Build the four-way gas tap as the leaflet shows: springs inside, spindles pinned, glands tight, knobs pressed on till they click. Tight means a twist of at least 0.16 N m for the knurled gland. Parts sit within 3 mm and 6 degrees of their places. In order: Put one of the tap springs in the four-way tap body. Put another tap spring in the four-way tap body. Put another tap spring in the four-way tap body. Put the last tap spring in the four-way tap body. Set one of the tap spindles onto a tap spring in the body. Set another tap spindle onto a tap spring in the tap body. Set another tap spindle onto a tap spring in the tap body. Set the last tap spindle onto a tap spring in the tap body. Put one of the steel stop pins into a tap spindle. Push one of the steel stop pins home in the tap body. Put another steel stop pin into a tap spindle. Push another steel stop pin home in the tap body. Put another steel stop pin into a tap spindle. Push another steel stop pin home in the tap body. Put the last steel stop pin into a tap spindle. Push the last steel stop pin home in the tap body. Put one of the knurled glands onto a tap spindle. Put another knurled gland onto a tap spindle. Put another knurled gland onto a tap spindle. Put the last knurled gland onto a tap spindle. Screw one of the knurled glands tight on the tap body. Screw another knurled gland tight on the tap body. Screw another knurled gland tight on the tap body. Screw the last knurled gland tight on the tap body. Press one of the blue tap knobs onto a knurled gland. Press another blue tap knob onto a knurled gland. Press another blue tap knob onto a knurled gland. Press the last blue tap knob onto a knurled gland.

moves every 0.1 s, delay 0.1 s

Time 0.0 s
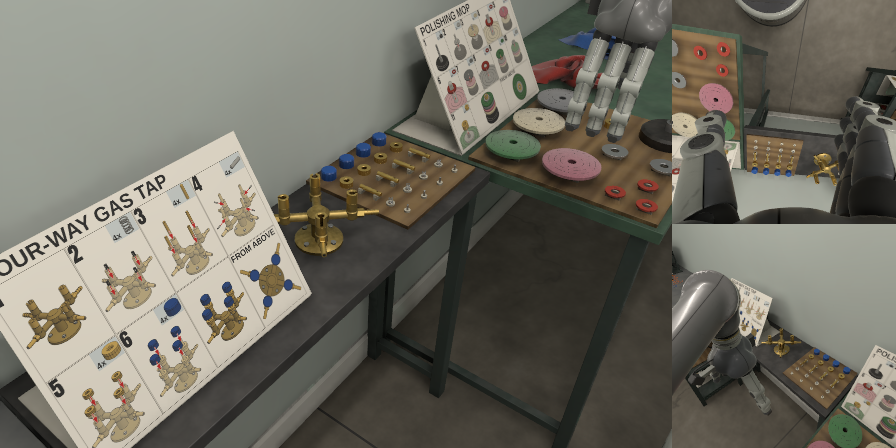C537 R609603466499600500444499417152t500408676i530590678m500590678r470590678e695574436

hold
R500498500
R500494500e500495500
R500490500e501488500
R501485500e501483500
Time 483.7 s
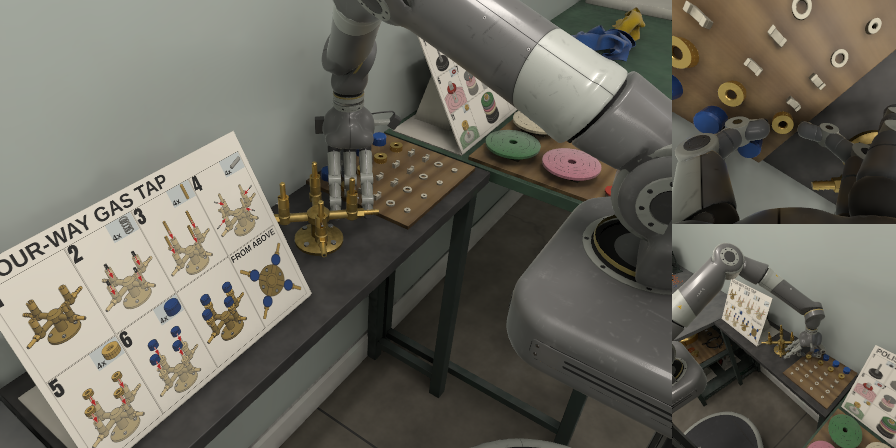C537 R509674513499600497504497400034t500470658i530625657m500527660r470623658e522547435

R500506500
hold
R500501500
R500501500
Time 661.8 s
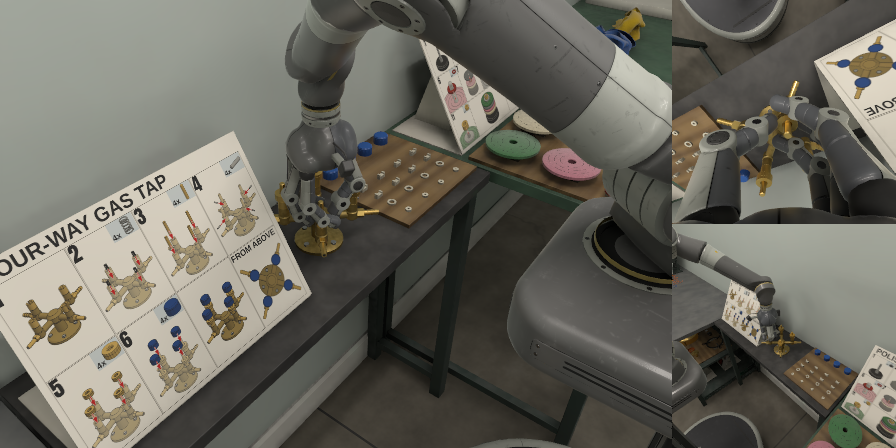C537 R498651459499600501406500465023t500480674i530491671m500526678r470494671e520530378

R497500498500506500500
R497500498500504500500
R496500498500503500500t500523490
hold
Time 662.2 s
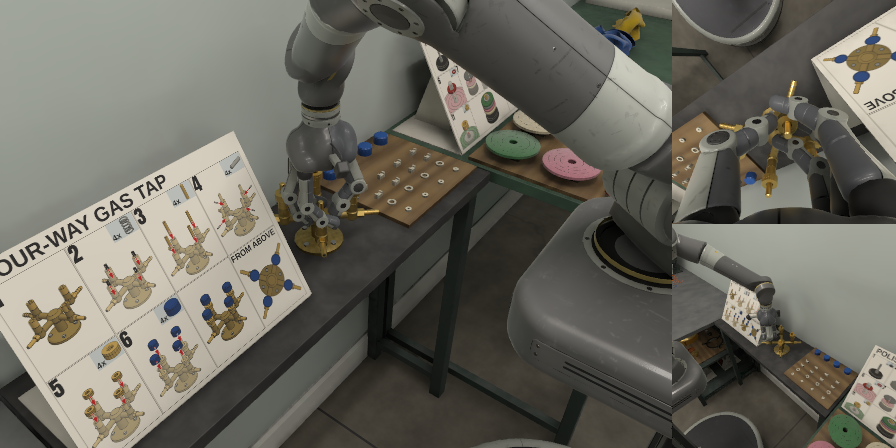C537 R498651459499600501404500471022t500480674i530491671m500526678r470494671e520530378

R497500498500502500500
R497500498500503500500
R496500498500504500500m500477492
R496500498500505500500
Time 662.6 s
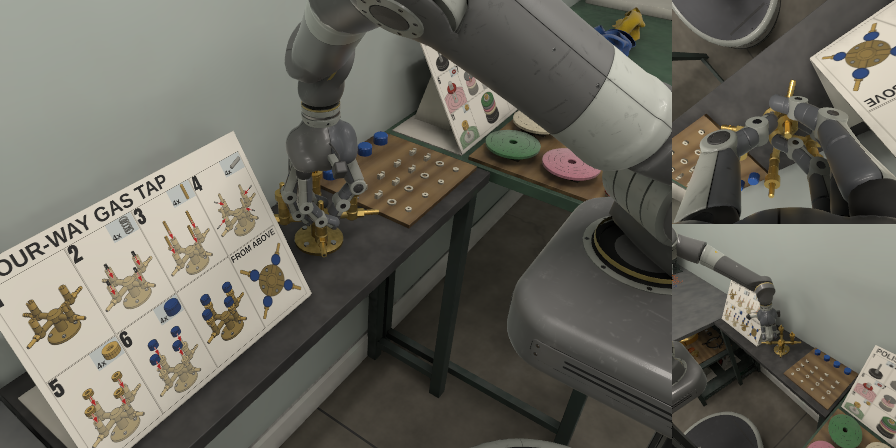C537 R498651459500600501403500475022t500481674i530491671m500526678r470494671e520530378

R497500498500505500500
R497500498500504500500
R497500498500503500500
R496500498500503500500
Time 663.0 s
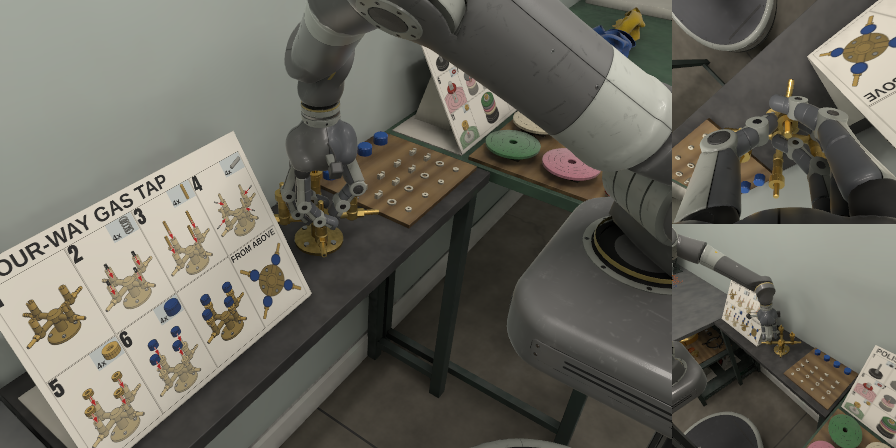C537 R498651459500600501402500481022t500481674i530491671m500526678r470494671e520530378

R496500498500503500500
hold
R497500497500502500500
R497500497500503500500
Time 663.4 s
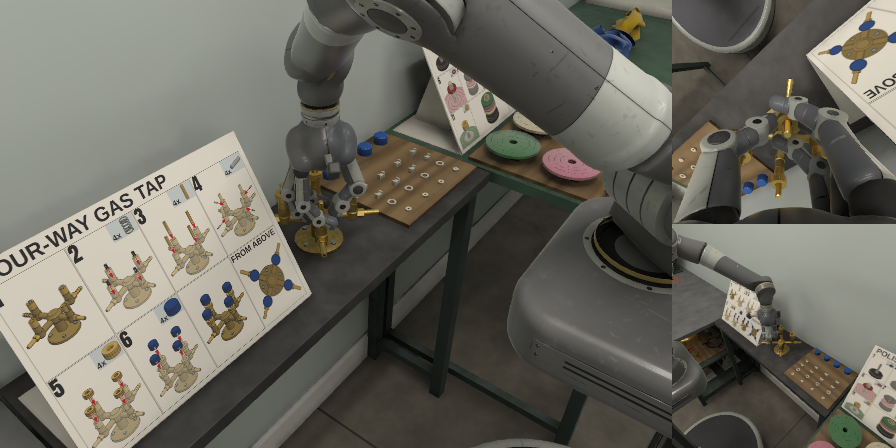C537 R498651459500600501401500484022t500481674i530491671m500526678r470494671e519530378

R497500497500503500500
R497500497500503500500
R497500497500503500500
hold
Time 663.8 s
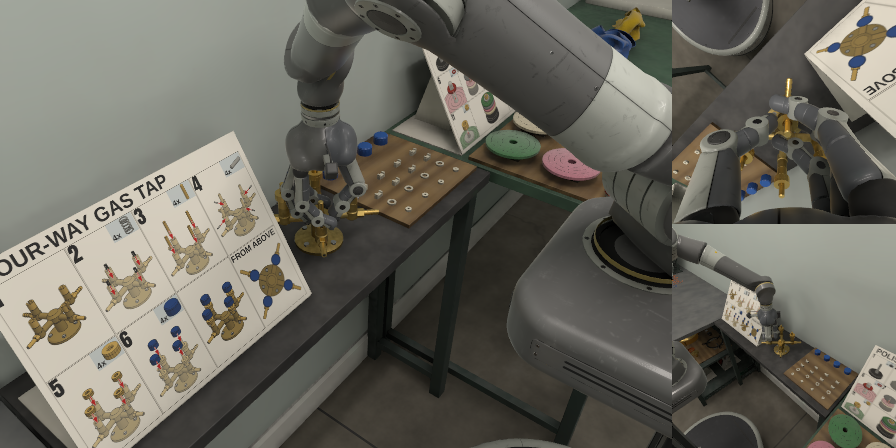C537 R498651459500600501401500488022t500481674i530491671m500526678r470494671e519531378

R496500497500503500500
R496500497500506500500
R496500497500506501500t500522490
R496500497500504501500
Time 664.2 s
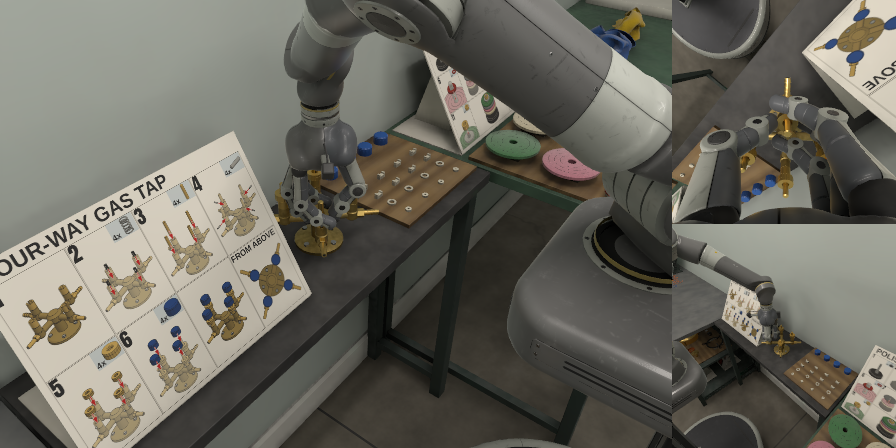C537 R498651460500600501400500494022t500481674i530491671m500526678r470494671e519531378

R496500496500503500500
R496500496500503500500
Rm500476491
R496500497500502500500
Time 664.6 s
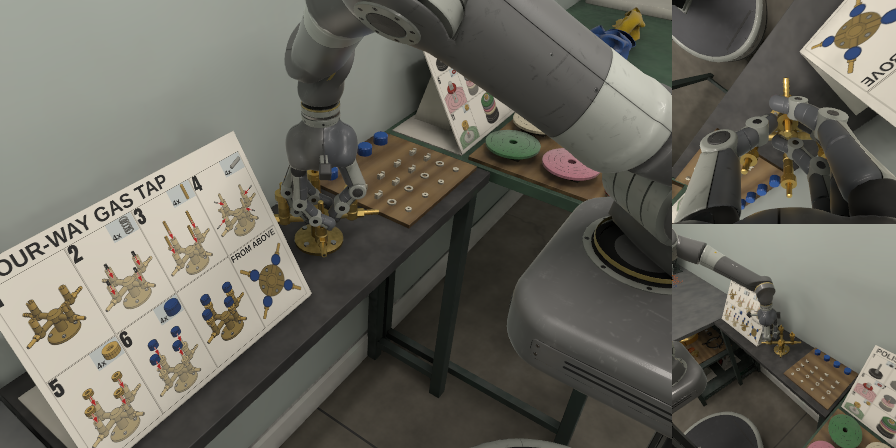C537 R498651459500600501400500498022t500481674i530491671m500526678r470494671e519531377

R496500497500503500500
R496500497500503500500
R496500497500503500500
R496500497500503500500
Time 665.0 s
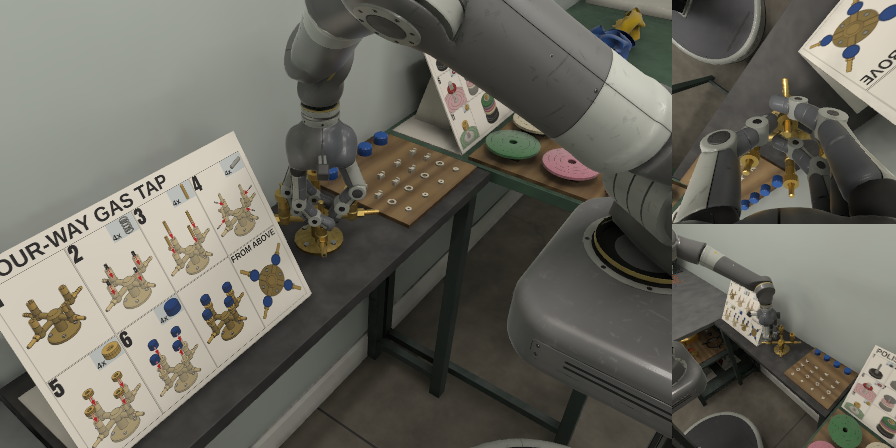C537 R498651459500600501400500501022t500481674i530491671m500526678r470494671e519531377

hold
R496500498500502501500
R496500498500504501500
R496500498500506500500
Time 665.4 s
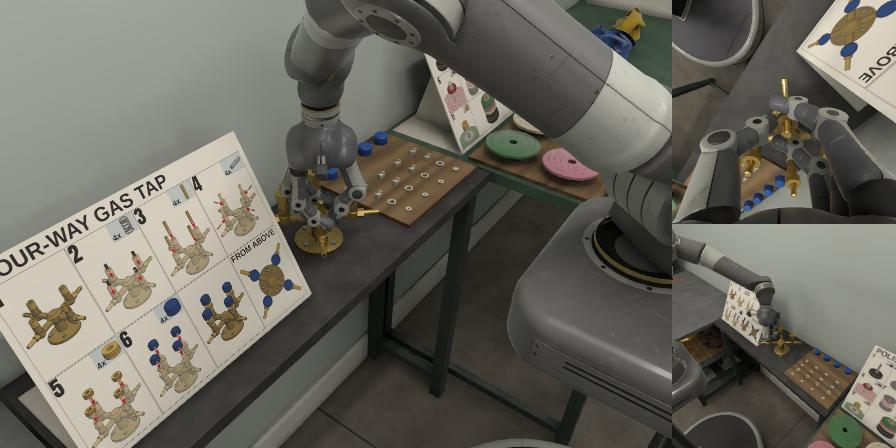C537 R498651459500600501400500505022t500481674i530491671m500526678r470494671e519531377

R496500498500507500500
R496500498500507500500
R496500498500506500500t500521491
R496500497499504500500
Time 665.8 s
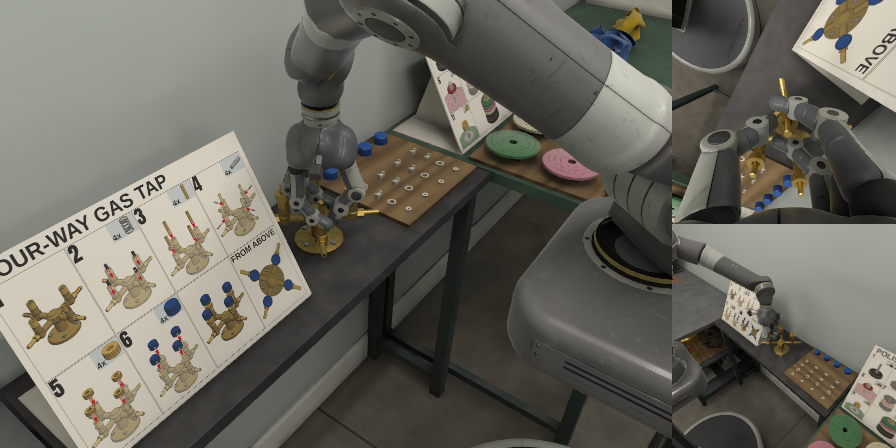C537 R498651460500600502401500515022t500481674i530491671m500526678r470494671e519532377

R496500497499503501500
R496500497500502501500
R496500497500502500500
R496500497500503500500
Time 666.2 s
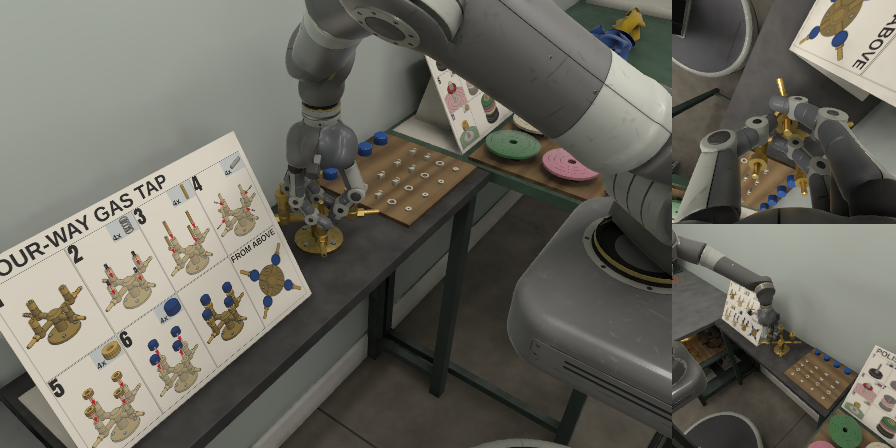C537 R498651460500600501402500518022t500481674i530491671m500526678r470494671e519532377

R496500497500504500500m500476491
R496500497500505500500
R496500497500505500500
R495500496500504500500
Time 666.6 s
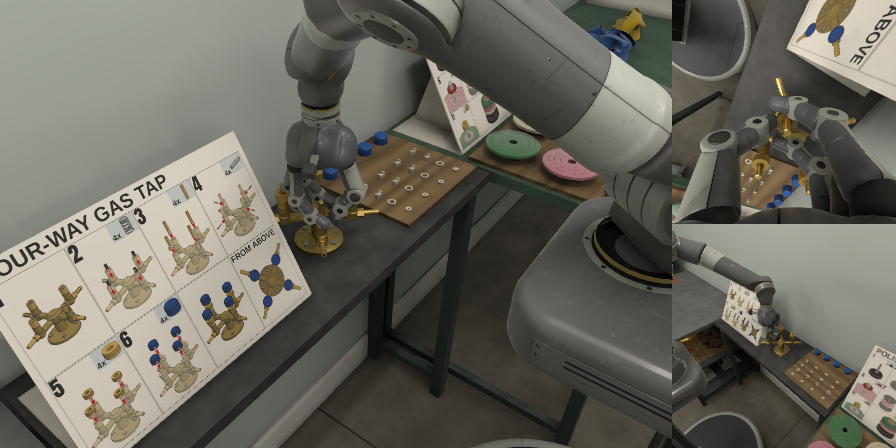C537 R498651460500600502403500525022t500481674i530491671m500526678r470494671e519532376

R495500496500503500500
R495500496499503501500
R495500496499503501500
R495500496500502500500
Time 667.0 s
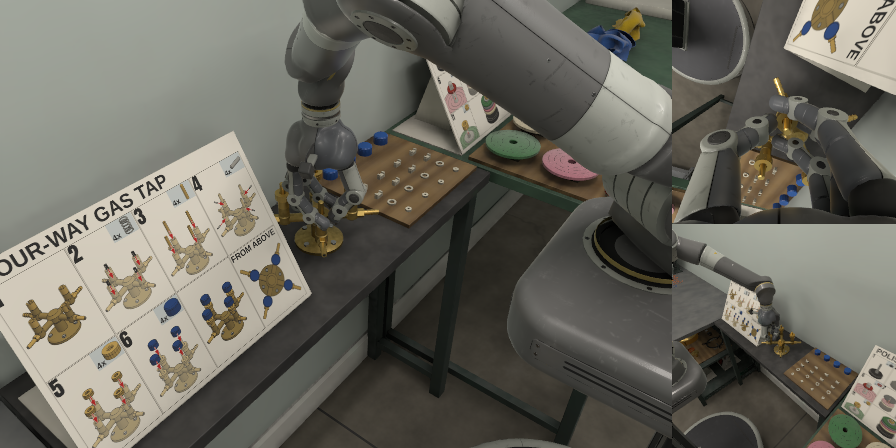C537 R498651460500600501404500529021t500480674i530491671m500525678r470494671e518532377

R495500495500503500500
R495500495500505500500
R495500496499506500500
R495500496499507501500
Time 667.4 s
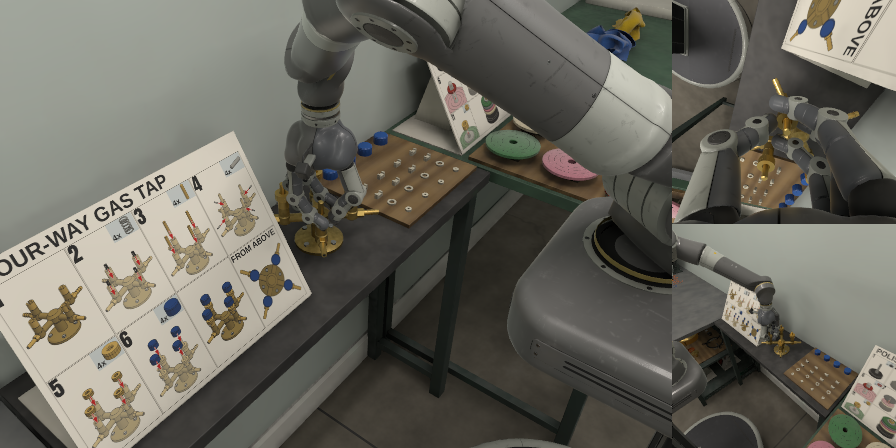C537 R498651459501600501406500535022t500480674i530491671m500525678r470494671e518532376

R496500496500507501500
R495500496500507500500
R495500497500507500500
R495500497500507501500
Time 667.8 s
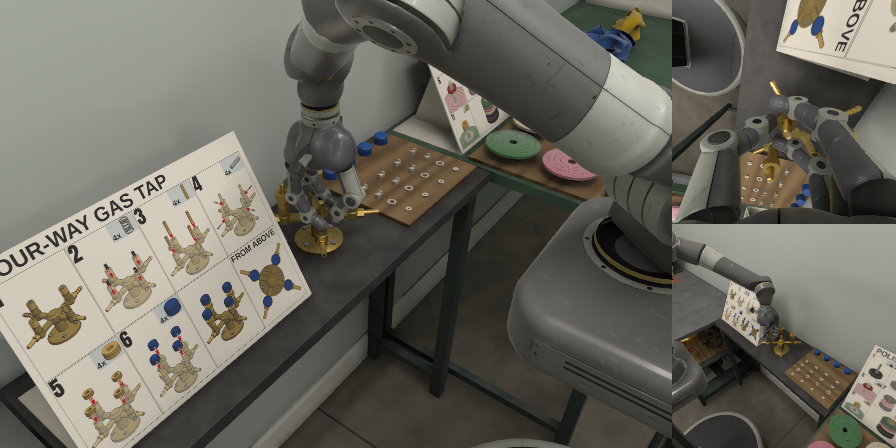C537 R498651459501600501411500545022t500480674i530491671m500526678r470494671e518533376

R495500497500506501500
R495500497500504500500
R496500498500503500500
R496500499500503501500
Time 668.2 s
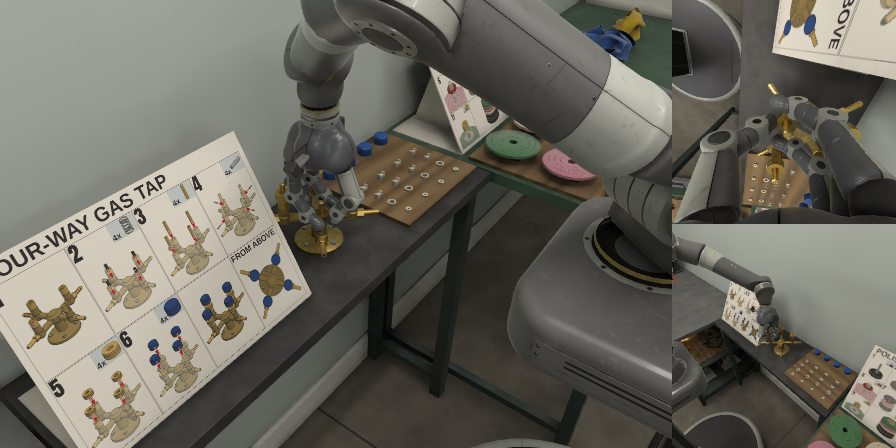C537 R498651459501600502414500550022t500480674i530491671m500526678r470494671e518533375

R496500499500503501500
R496500499500503500500
R496500499500503500500
R496500499500503500500
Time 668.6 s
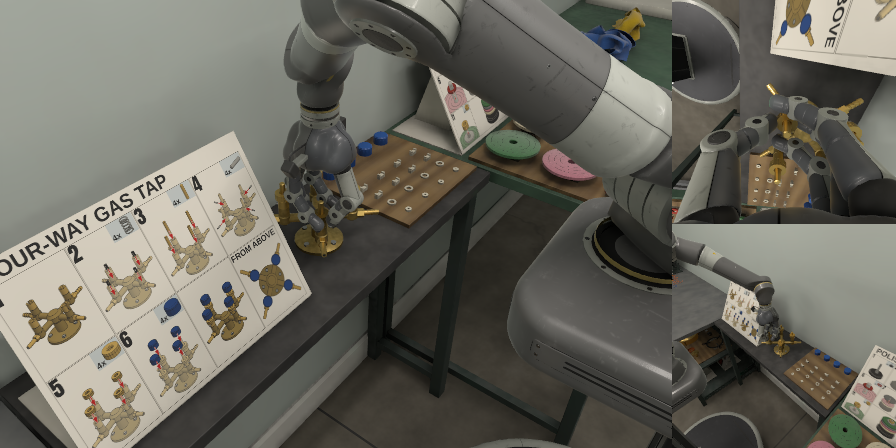C537 R498651459501600502416500554022t500480674i530491671m500526678r470494671e518533375

hold
hold
R500500500500500500500
hold
Ri500499500m500474490r500499500
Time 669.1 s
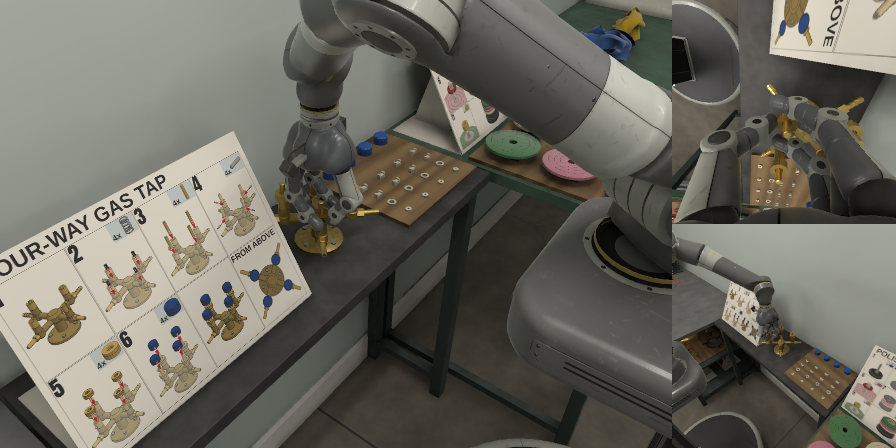C537 R498651459501600502416500555022t500481674i530491671m500527678r470494671e518533375

hold
R500500500500500500500
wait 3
Rt500520492m500478492r500499500
Rt500510496m500487496
Rt500499500m500499500r500501500
Rt500498500i500502500m500501500r500502500
Rt500497500i500504500m500502500r500504500
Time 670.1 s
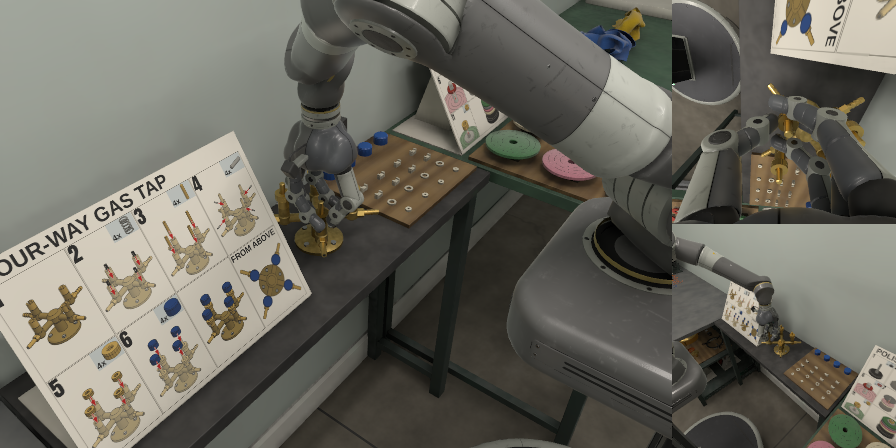C537 R498651459501600502416500554025t500480675i530490671m500528678r470492671e518533375

Rt500497500i500505501m500503500r500505501
Rt500490501i500518504m500508500r500518504
Rt500483501i500531506m500513500r500527505
Rt500487501m500509500
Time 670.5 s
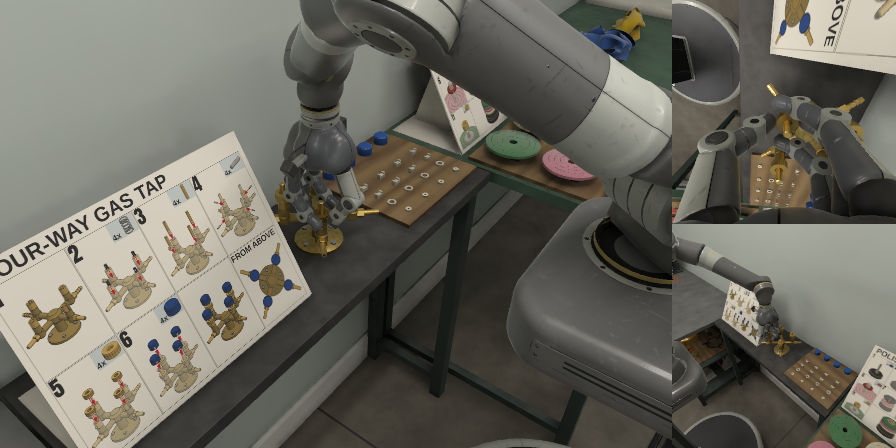C537 R498651459501600502416500554036t500474675i530500673m500533678r470503673e518533375

Rt500494500i500522503m500502499r500523503
Ri500515502m500496500r500515502
Rt500501500m500494500
Ri500506501m500494500
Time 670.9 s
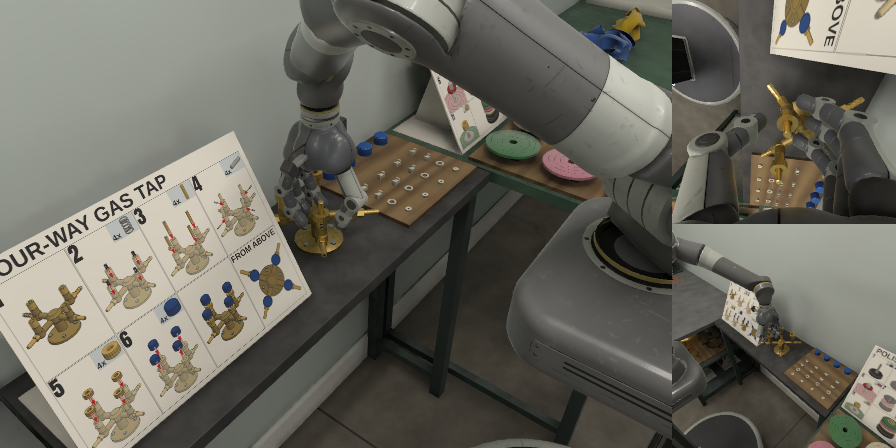C537 R498651459501600502416500554049t500465676i530528677m500537678r470529677e518533375

R498498500500497500500
R496496501499491501500
R496493501499481501500
R498490501500470500500
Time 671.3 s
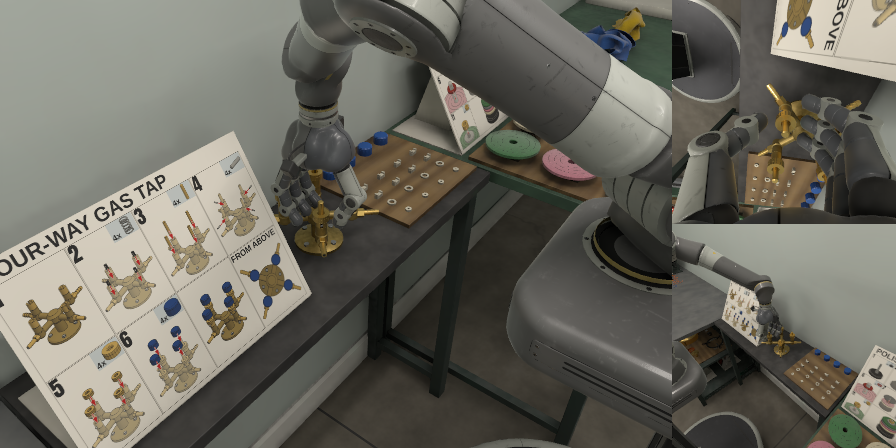C537 R497650459500600501411500545044t500466676i530531678m500533678r470531678e519531376

R499488500500464500500
R499487499500463500500
R500487500500463500500
R500487500500463500500
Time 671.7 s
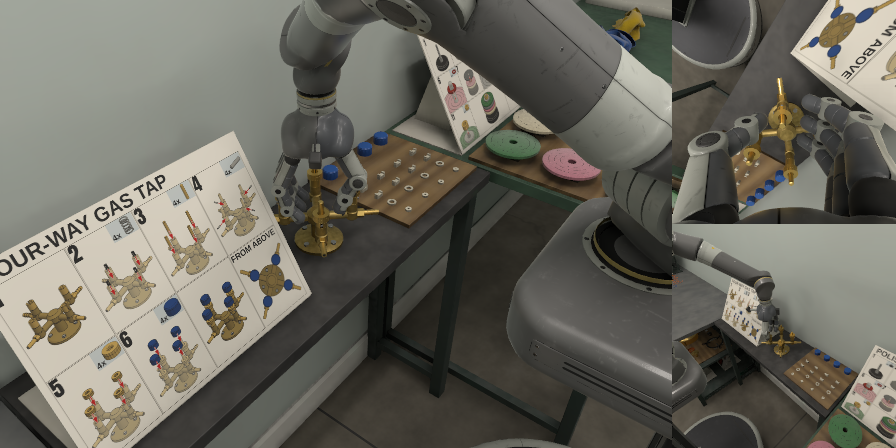C537 R496644459499600501400499492044t500466676i530531678m500533678r470531678e523526377

R500488500500463499500
R500488500500463499500
R500489500500463500500
R501489501500463500500
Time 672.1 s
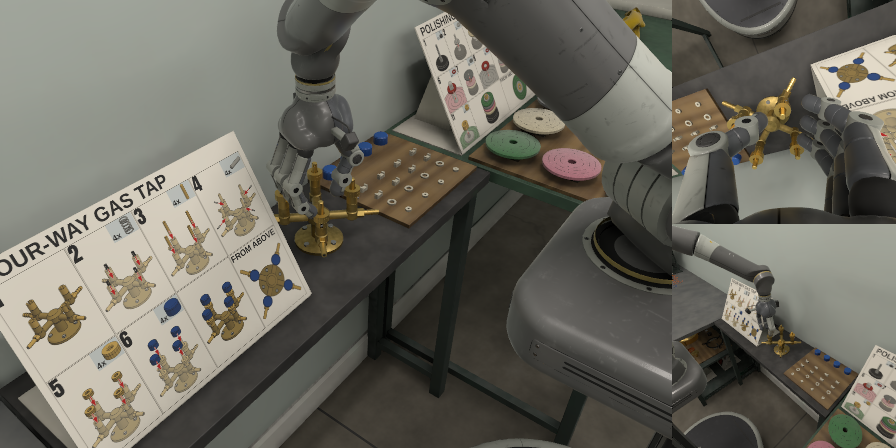C537 R496639458499600501421500438044t500466676i530531678m500533678r470531678e528521378

R502490502500463500500
R503492503500463500500
R505494505500463500500
R506496506500463499500
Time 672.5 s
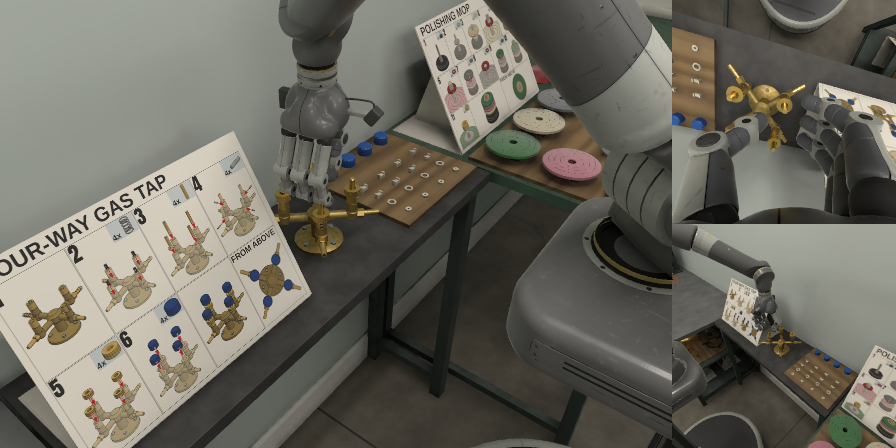C537 R497635460499600500469500405044t500466676i530531678m500533678r470531678e533516382

R507498508500463499500
R507499509499463500500
R508500510499463500500
R508500510500463500500
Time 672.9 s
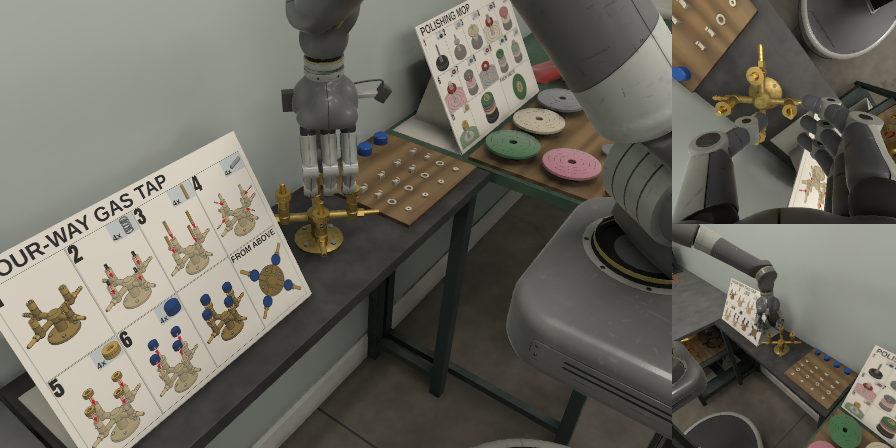C537 R500634463500600499526499403044t500466676i530531678m500533678r470531678e536513388

R508499510500463500500
R509499509500463500500
R508499510500463501500
R508500510500462501500
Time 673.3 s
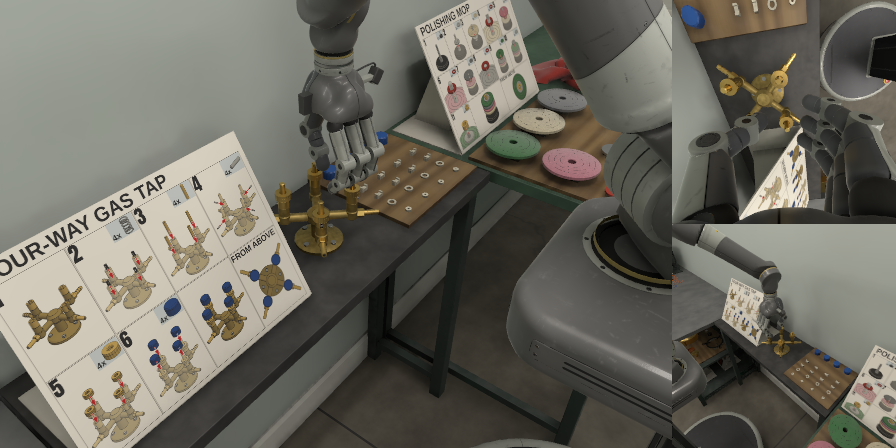C537 R504634468501600499575499434044t500466676i530531678m500533678r470531678e540510394

R508500510500463500500
R508500510500463500500
R507500509500463500500
R507501508500463500500
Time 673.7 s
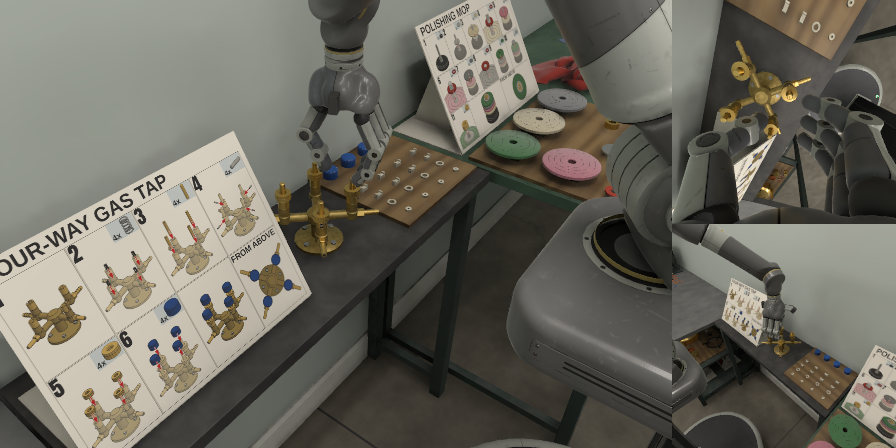C537 R508634472501600499599499487044t500466676i530531678m500533678r470531678e543508400

R506503507500463500500
R505505506500463500500
R503507505500463500500
R502509504500463500500
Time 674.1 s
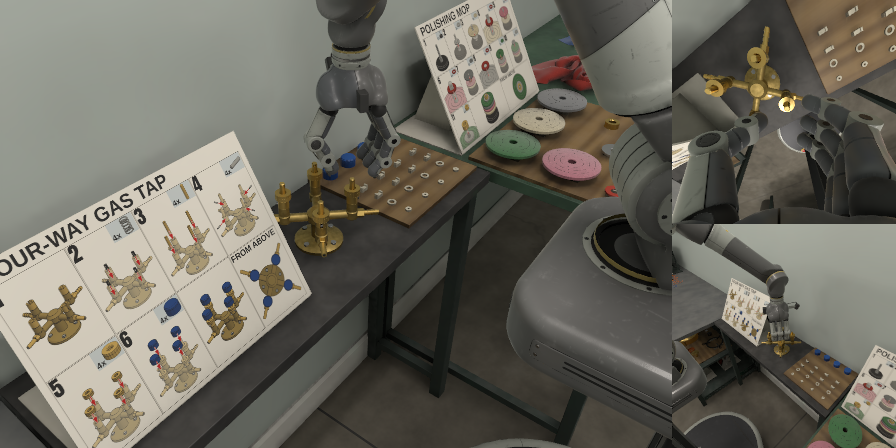C537 R510636475502600499590499543044t500466676i530531678m500533678r470531678e546508405

R501510502500463500500
R501511501500462500500
R500512500500463501500
R500512500500463501500
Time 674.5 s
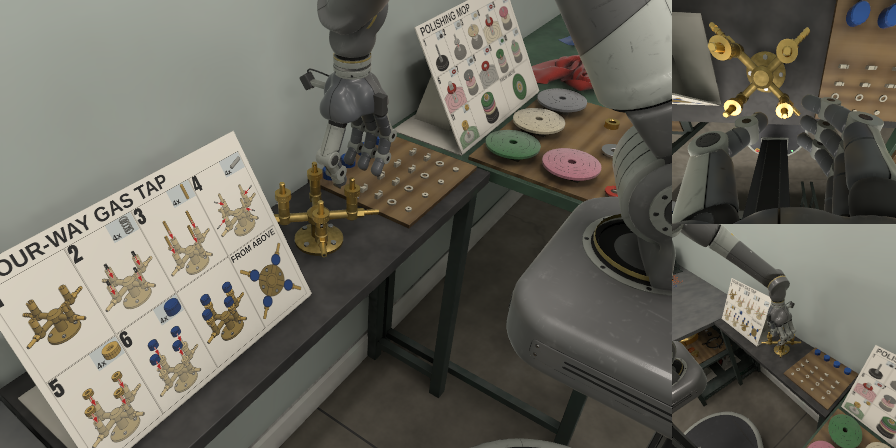C537 R510641476502600500551499586044t500466676i530531678m500533678r470531678e547508411

R500512500500463500500
R500512500500463500500
R500511500500466500500
R500510500500471500500
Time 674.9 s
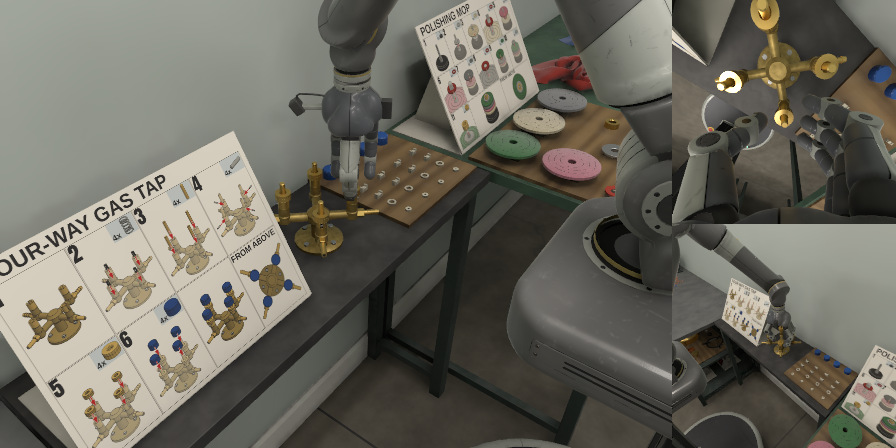C537 R510646476501600501496499600044t500466676i530531678m500533678r470531678e548509415

R500508499500478500500
R501505500500484500500
R500503500500491500500
hold
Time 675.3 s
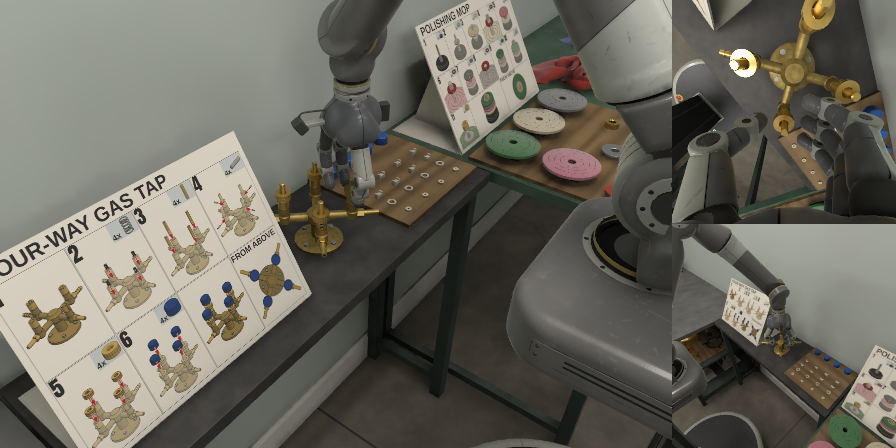C537 R510649476501600501465499594044t500466676i530531678m500533678r470531678e548510418

R500500500
hold
hold
hold
Ri500499500
